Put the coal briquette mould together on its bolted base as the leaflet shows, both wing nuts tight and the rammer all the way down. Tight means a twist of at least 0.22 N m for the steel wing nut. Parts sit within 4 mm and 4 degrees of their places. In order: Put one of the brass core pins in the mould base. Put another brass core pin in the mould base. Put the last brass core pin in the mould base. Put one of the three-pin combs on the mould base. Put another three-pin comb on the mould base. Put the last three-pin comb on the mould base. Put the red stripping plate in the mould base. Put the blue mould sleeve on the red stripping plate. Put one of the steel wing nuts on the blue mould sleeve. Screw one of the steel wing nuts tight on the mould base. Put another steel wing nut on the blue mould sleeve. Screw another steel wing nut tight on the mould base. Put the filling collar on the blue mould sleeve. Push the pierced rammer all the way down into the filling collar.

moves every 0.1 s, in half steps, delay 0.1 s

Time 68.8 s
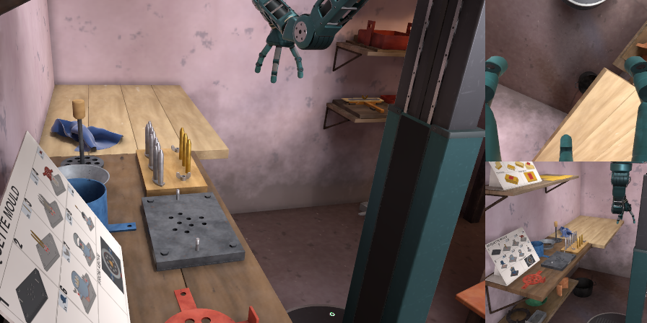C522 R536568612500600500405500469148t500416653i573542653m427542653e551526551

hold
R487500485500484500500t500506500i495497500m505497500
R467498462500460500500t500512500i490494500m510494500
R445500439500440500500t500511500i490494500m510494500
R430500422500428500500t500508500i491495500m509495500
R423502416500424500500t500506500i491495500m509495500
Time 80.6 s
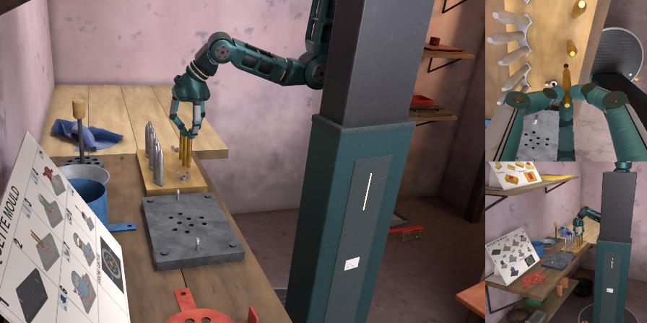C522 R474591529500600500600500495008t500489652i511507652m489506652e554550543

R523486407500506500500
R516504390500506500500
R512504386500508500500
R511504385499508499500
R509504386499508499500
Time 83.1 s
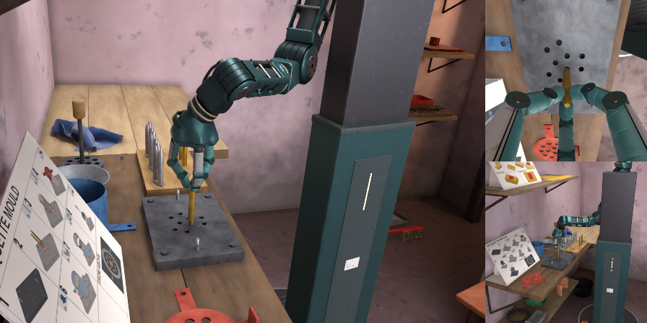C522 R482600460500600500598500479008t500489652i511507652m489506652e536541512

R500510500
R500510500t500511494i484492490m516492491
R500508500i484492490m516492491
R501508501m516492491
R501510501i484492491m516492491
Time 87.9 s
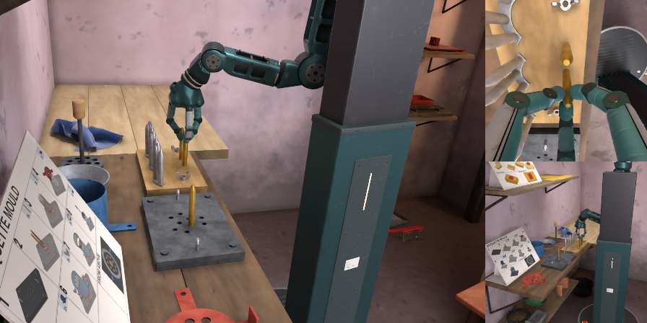C522 R469604542500600500598500479008t500490651i512507652m489507652e552550544

R500494500
R500470500
R499442499m515492491
R501416490
R506406473501500499500
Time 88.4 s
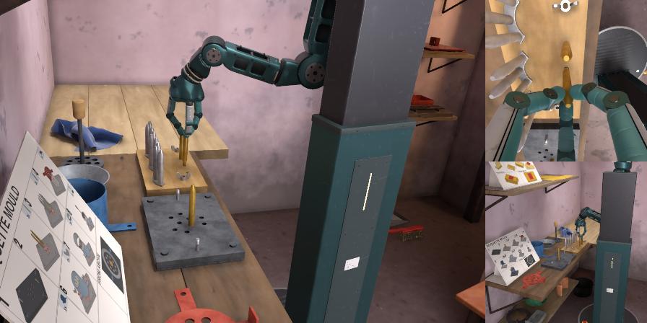C522 R469596542500600500598500479008t500490651i512507652m489507652e551550544

R514430440
R519462409
R517486393
R511496388
R501502387
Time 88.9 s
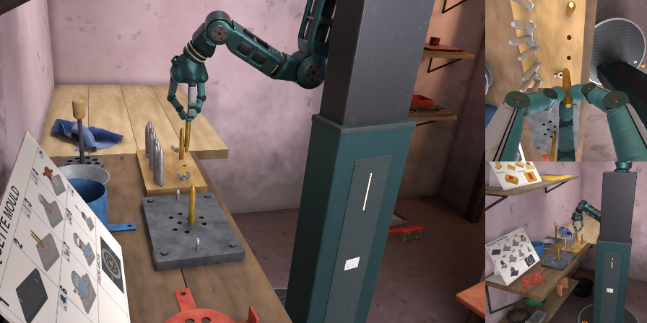C522 R472583519500600501598500479008t500490651i512507652m489507652e546549539

R494502388
R491500389
R491502389
R498504387
R505506388
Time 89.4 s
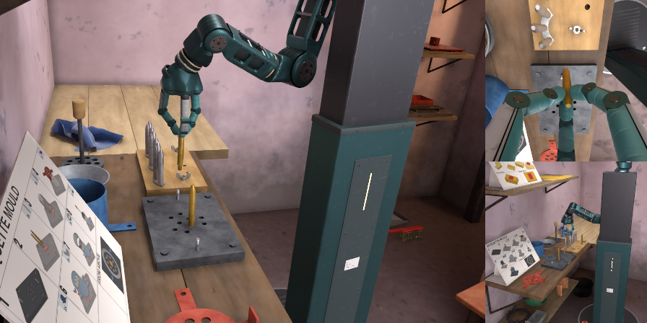C522 R470584492500600501598500479008t500490651i512507652m489507652e536545526

R515508389t500510495i484492490m516492491
R521514394i484492490m516492491
R524528408i483492490m516492491
R521542427499500501500i484492490m516492491
R511548458i484492490m516492491
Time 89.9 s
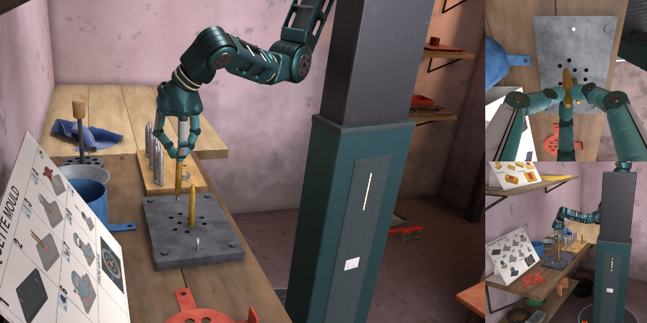C522 R475589465500600501598500479008t500490651i512507652m489507652e532540512

R505546486i484492490m516492490
R501528501i484492490m516493490
R500510503i483492490m516493490
Ri483492490m516493491
Ri483492490m516493491
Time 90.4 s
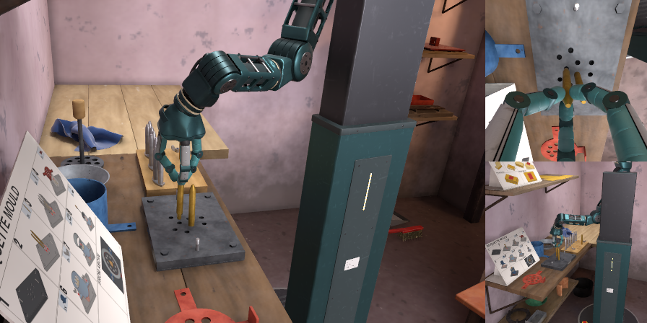C522 R476597462500600501598500479008t500490651i512507652m489507651e532539511

Ri483492490m516493491
R503502500t500509495i483492490m516493491
R503506500i483492490m516493491
R501510499i483492490m516493491
R501510499i483492490m516493491
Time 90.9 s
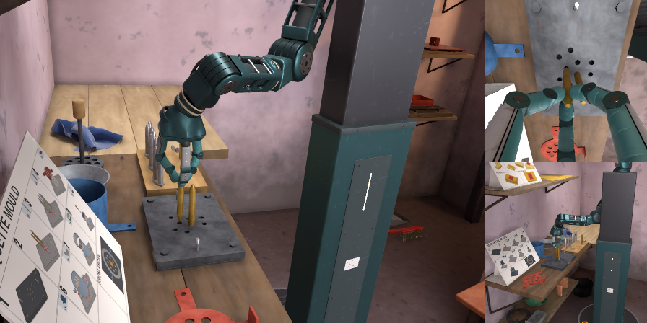C522 R476598462500600501598500479008t500490651i512507652m489507652e532539511

R500508500i483493490m516493491
R500508500i483493490m516493491
R500508500i483493490m516493491
R500510500i483493490m516493491
R501510501i483493490m516493491
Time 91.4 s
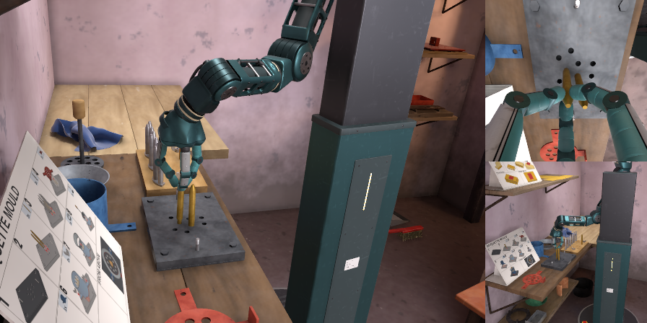C522 R476601462500600501598500479008t500490651i512507652m489507652e532539511

R500508500i483493490m516493491
R500508500i483493490m516493491
R500508500i483493490m517493491
R501506501i483493490m517493491
Ri483493490m517493491
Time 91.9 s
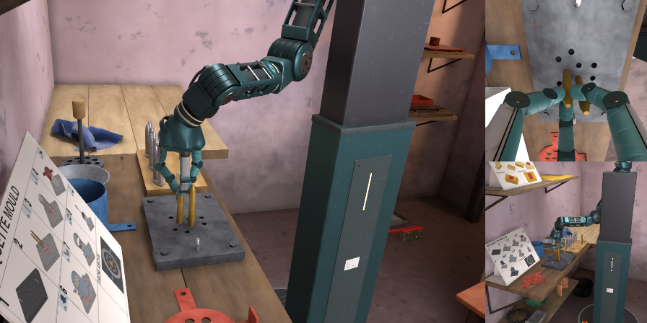C522 R476603462500600501598500479008t500490651i512507652m489507652e532539510

Ri483493490m517493491
Ri483493490m517493491
R500502500t500507497i487495493m513495493
Rt500502499i495498498m504498498
R500504500t500499500i501500500m499500500
R500502500t500499500
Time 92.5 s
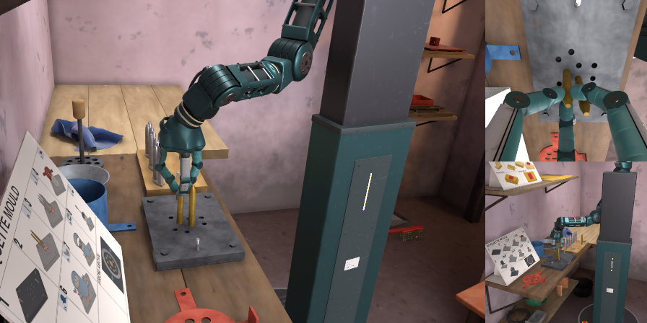C522 R476603462500600500598500479011t500488652i513508652m487507652e532539510

R500496500t500498500i501501500m499501500
R500470500t500498500i502501500m498501500
R502442504t500493500i505503500m495503500
R501420523500502500500t500493500
R502414548i503502500
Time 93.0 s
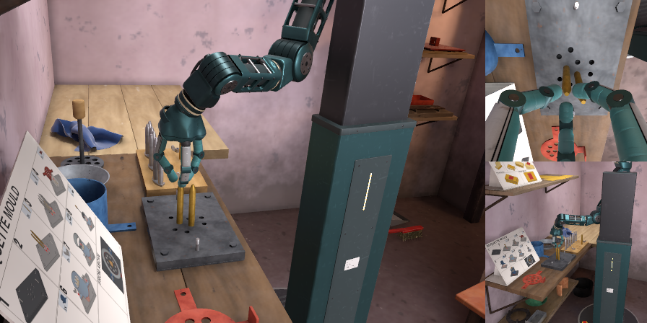C522 R476593463500600500598500478022t500482652i517510652m483510652e533540512

R502432578500504500500
R503462600501506499500t500499500
R502480613501506499500t500499501
R498488615501506499500
R494498614501506499500
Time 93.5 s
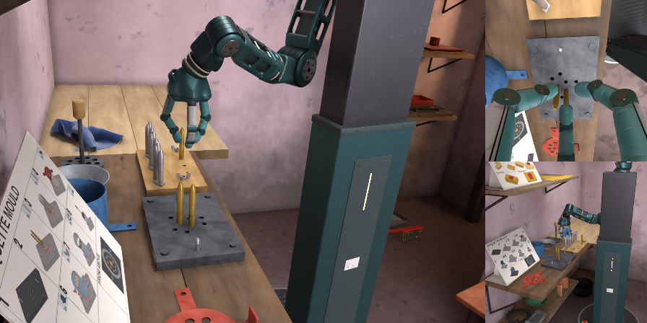C522 R477582488500600500597500474026t500479653i518511652m482511652e539546527

R489504612501506499500
R485510611500506500500
R479516611501506501500
R476522609501506501500
R475526607501506501500
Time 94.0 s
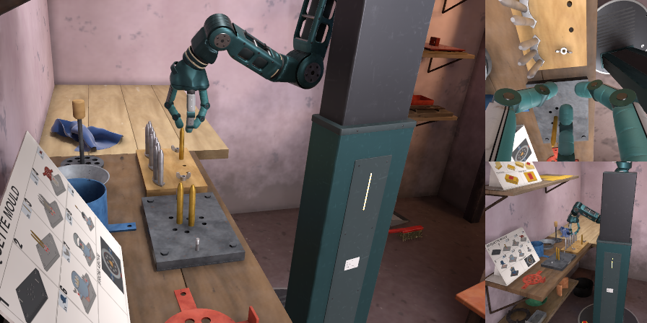C522 R473585518500600500595500469026t500479653i518511652m482511652e546549539

R475526607500506500500
R475526607500506500500
R478524607501506501500
R482522603501506501500
R485518584501506501500
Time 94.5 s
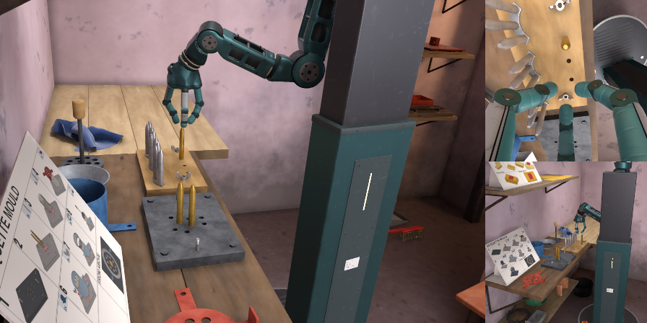C522 R467593548501600499593499463026t500479653i518511652m482511652e547549544

R488514560
R494508533
hold
hold
hold
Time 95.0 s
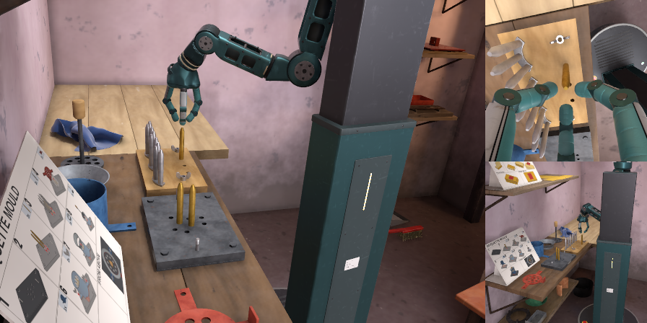C522 R465594554500600500593500462026t500479653i518511652m482511652e546549545

hold
R499516499t500503500i498499500m502499500
R499534499t500506500i496498500m504498500
R500542497501500499500
R500538500t500506500i496498500m504498500
